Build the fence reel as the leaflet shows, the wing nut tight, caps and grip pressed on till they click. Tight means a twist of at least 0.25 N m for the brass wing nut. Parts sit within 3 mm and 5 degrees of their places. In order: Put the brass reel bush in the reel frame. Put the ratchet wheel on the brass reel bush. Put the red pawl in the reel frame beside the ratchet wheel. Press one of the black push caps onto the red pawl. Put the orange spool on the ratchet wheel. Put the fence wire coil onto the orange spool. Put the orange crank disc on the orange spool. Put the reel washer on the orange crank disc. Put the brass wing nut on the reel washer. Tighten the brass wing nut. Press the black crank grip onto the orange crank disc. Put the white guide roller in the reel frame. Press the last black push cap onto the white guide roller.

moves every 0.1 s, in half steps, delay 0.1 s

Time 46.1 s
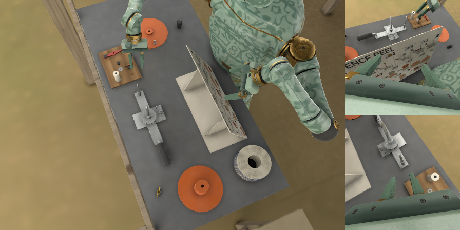C569 R465784421504585447400500492037e473757519 L560744380438577516524500597110e644740334

R488504505505518490500
R485506507507528485500
R481506510509538483500
R477508514510546479500
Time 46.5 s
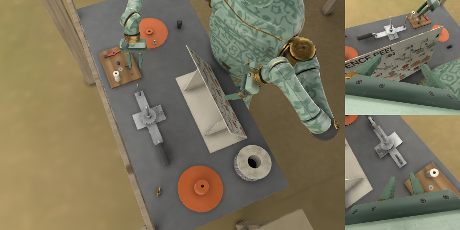C569 R462785422503586449401509509037e472758518 L560745380438577516524500597110e644740334

R473510516510554475500e498494500
R468510519510564473500e498492502
R464510523511572471500
R464512525513578467500
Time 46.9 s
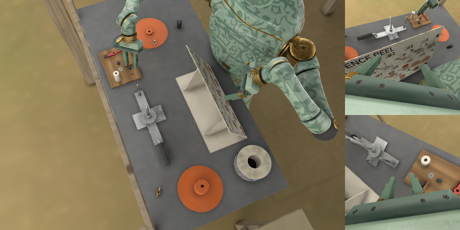C569 R456787426499589455417524550037e472757518 L560745380438577516524500597110e644740334

R464512527511584467500
R463512529511592467500e498494498
R461514534511598467500e498492498
R461512536511600469500e498494496
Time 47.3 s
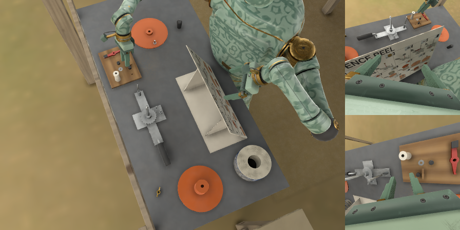C569 R448790432496593465470533590037e472756518 L560745380438577516524500597110e644740334

R463512537511604469500e498496496
R465510537511606471500e498496496
R467510537510608473500e498496496
R469508537510606477500e498496496
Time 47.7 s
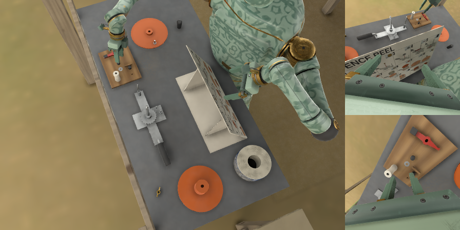C569 R441792439495597475538526589037e471756517 L560745380438577516524500597110e644740334

R471508539510606479500e498496496
R473506539508604481500e498496496
R477506536509600483500e500498496
R479504534509594485500e500498496
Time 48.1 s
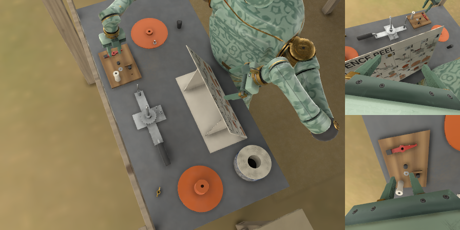C569 R435794446495599485592510537037e471755517 L560745380438577516524500597110e643740334

R483504532507588489500e498496496
R484504528507582491500e498496498
R488502525507574491500
R490502523505566493500
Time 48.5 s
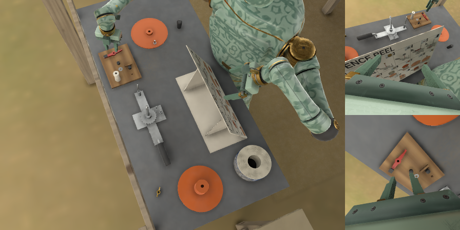C569 R431795454498600495594501467037e471754516 L560745380438577516524500597110e644740334

R492500519506556495500
R493502517506544497500
R497500512504534498500
R497500508502524500500
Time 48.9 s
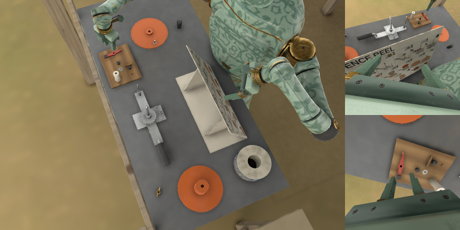C569 R429796458500600499575500434037e471754515 L560745380438577516524500597110e643740334

R499500506502512500500
R500500502500504500500
hold
R500498500500500500500
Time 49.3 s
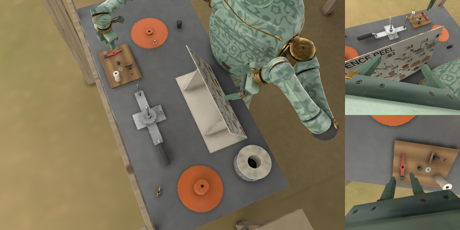C569 R429796458500600500569500428037e471755515 L560745380438577516524500597110e643740334

hold
R502502500500500500497
R502510502500500500497
R502520502
R500534502
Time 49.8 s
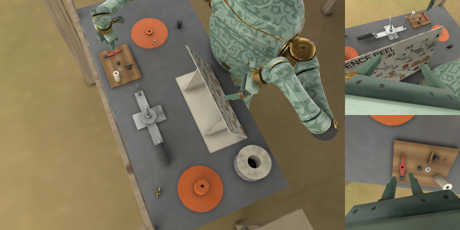C569 R429797459500600500569500428034e471755516 L560745380438577516524500597110e643740334

R500542500
R502538500
R502524500
R502510502500500500500
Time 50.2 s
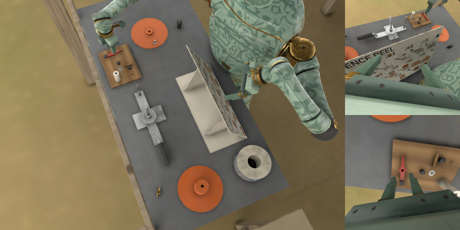C569 R429804459500600500569500428034e472758515 L560745380438577516524500597110e643740334

hold
R500498500
hold
hold
hold
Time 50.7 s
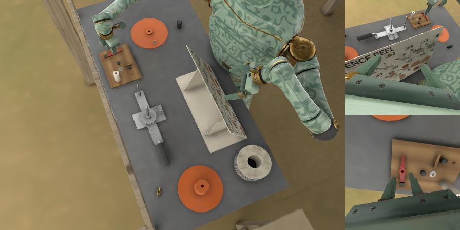C569 R429806459500600500569500428034e472759515 L560745380438577516524500597110e643740334

hold
R502506500
R502512500
R502520500
R500526500
R502530500
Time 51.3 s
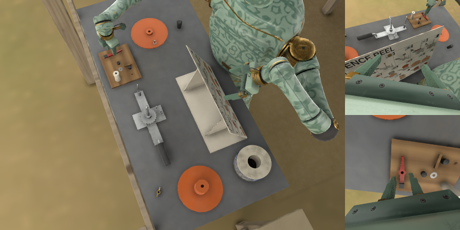C569 R429808458500600500569500428034e472760515 L560745380438577516524500597110e643740334

R502526500
R500518502
R500510502
R500506500
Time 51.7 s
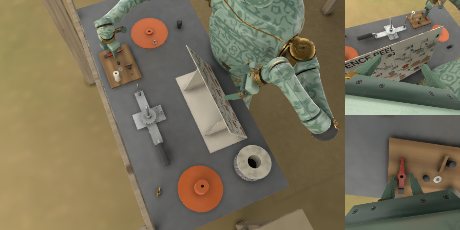C569 R429814458500600500569500428034e473763515 L560745380438577516524500597110e643740334

hold
hold
R502498502500500500466
hold
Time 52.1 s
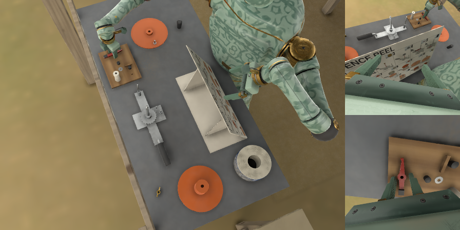C569 R429815458500600500569500428034e473763515 L560745380438577516524500597110e643740334

hold
R500498500
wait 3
R500490500
R502478500
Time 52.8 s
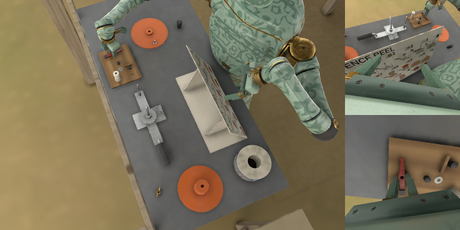C569 R429814458500600500569500427020e473763515 L560745380438577516524500597110e643740334

R504460500
R512448499500496500500
R531452491500488500500
R552462479500478500500
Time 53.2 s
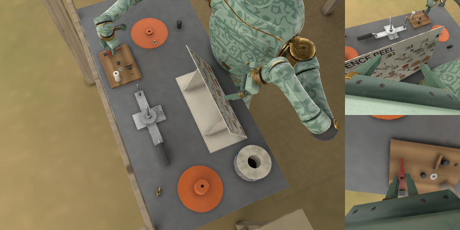C569 R431806458500600500570500429020e472759517 L560745380438577516524500597110e643740334

R569474468500470500500
R581484459500464498500
R580490451500462498500
R574490447500460498500
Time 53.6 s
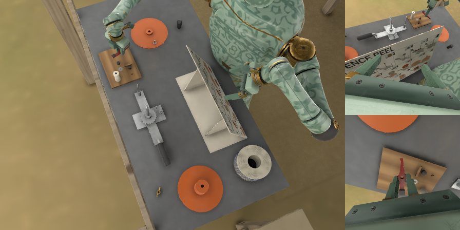C569 R445801451500600500585501447020e472758516 L560745380438577516524500597110e643740334

R569492446500460498500
R563494446500460500500
R559494444500460500500
R557494445500460500500
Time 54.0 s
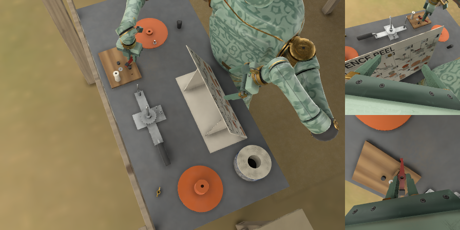C569 R459800439500600501596501473020e470759507 L560745380438577516524500597110e643740334

R553496447500462500500e494494452
R549496447500462500500e494486452
R545496448500462498500e495488448
R545498448498460498500e497494448
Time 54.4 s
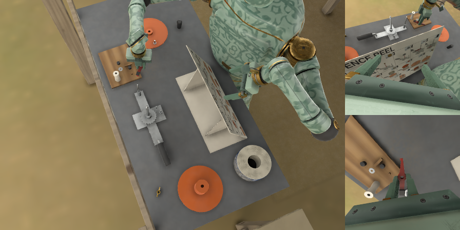C569 R469799429500600501600501498020e469758499 L560744380438577516524500597110e644740334

R543500448498460500500e499494448
R539500448500460500500e501486448
R538500448500460500500e503484447
R536502451498462500500
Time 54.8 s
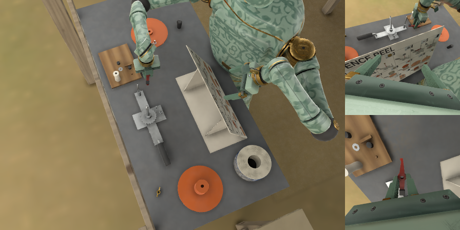C569 R478799416500600501595500531020e469755485 L560744380438577516524500597110e644740334

R536504451498462500500
R534504451500460500500
R532504451500460500500
R530504453500462500500
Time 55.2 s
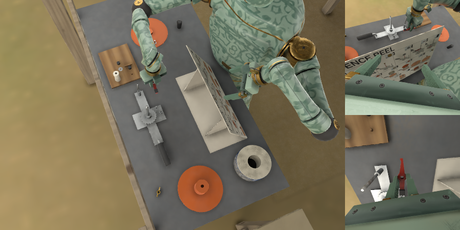C569 R485800407500600501584500554020e470754476 L560745380438577516524500597110e644740334

R528506453498462500500
R526506453498460500500
R526508451500460500500
R524508454500462500500
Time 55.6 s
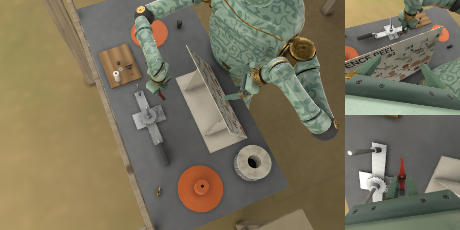C569 R490802397500600500566500575020e474753466 L560745380438577516524500597110e644740334

R522508454498462502500
R520510456498462502500
R518512456500462500500
R516510460500466500500
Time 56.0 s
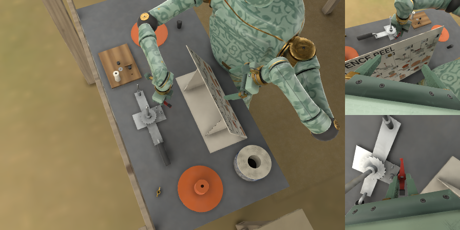C569 R495804387500600500542500591020e478752456 L560745380438577516524500597110e644740334

R511508469498474500500
R508504481498482500500
R503502492
hold
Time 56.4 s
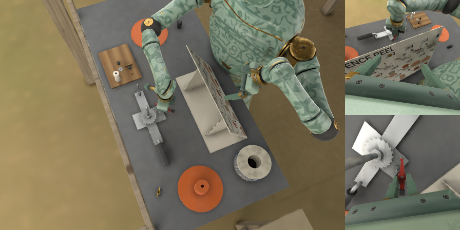C569 R498806379500600500522500598020e482751450 L560745380438577516524500597110e644740334

hold
hold
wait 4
R496500500
R494502499
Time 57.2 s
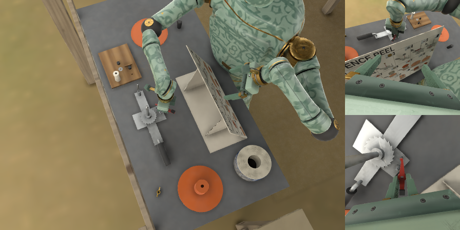C569 R497806379500600500522500598020e482751450 L560745380438577516524500597110e644740334

R492504497
R492504497
R490504497
R490502497
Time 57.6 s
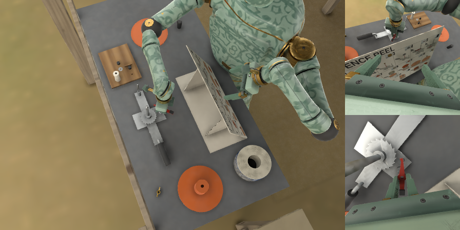C569 R495807379500600500522500598020e483752450 L560745380438577516524500597110e644740334

R490502497
R492504497
R494506499
R496506498
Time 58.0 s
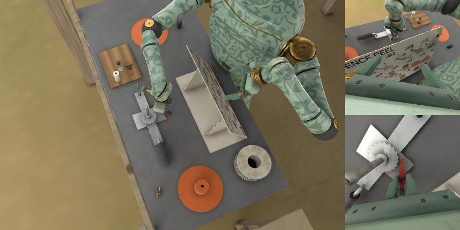C569 R493808378500600500522500598020e483752449 L560745380438577516524500597110e644740334

R498508500
R500510500
R500512502
R500512502
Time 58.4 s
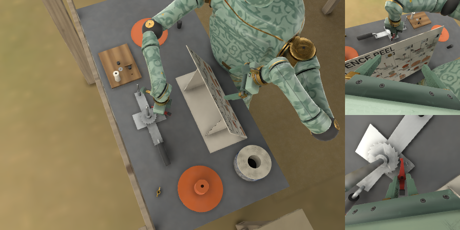C569 R493810378500600500522500598020e483753449 L560745380438577516524500597110e644740334

R500512502
R500510502
R500510502
R500510500
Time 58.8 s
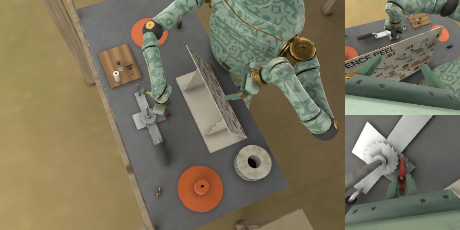C569 R493813378500600500522500598020e484754449 L560745380438577516524500597110e644740334

R500508500
R500506502
hold
R500500500
hold
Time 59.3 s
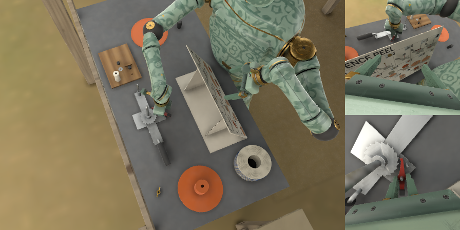C569 R493813378500600500522500598020e484755449 L560745380438577516524500597110e644740334

hold
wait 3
R500500502500500500510
R500500502500500500508
hold
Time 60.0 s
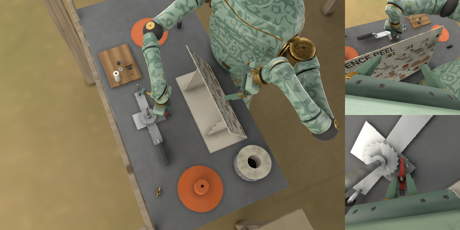C569 R493814378500600500522500598030e484755449 L560745380438577516524500597110e644740334

hold
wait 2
R500488500
R500476504500498500500
R497460514500496502500
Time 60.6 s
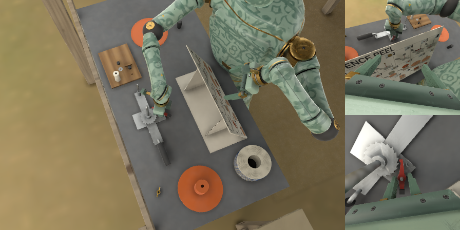C569 R493813378500600500522500598028e484754449 L560745380438577516524500597110e644740334

R495450531500496504500
R487444551501492508500
R478446572503490510500
R470454587503488512500
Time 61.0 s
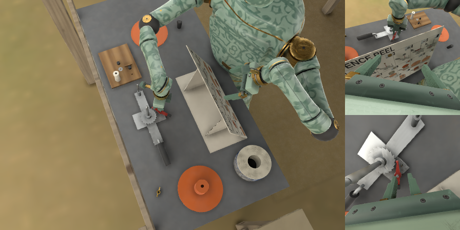C569 R491802386496600500517501598028e476746458 L560745380438577516524500597110e644740334

R462462594503486512500
R452472595503486512500
R446482593503486510500
R440490592503486510500
